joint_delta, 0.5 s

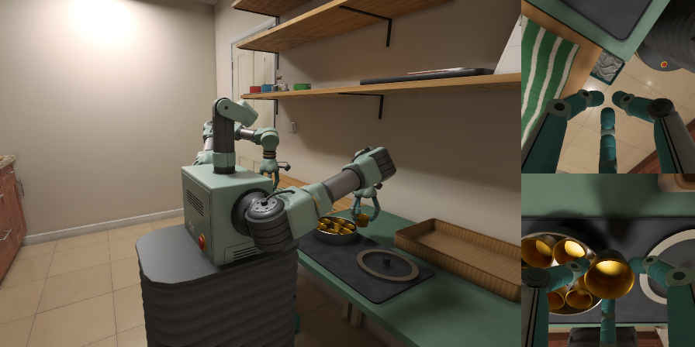R joints 108 4 -114 58 -93 98 -41, 604 -30 121, 0 -1 -100, -52 -86 0, 51, tips 0 -32 147, 30 18 147, -29 17 147. L joints 140 58 -126 126 -96 100 -92, 364 295 180, 0 0 -100, -49 -87 0, 12, tips 0 14 147, 12 -7 147, -12 -7 147. Torso joints 261. Base. Camera -269 -699 546, 49 84 -24, 86 -51 1

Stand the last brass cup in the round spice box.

R504460520531501490577485t500507498i492495498m507496498 L500500500500500500500499t500499500i500500500m500500500 B500500500
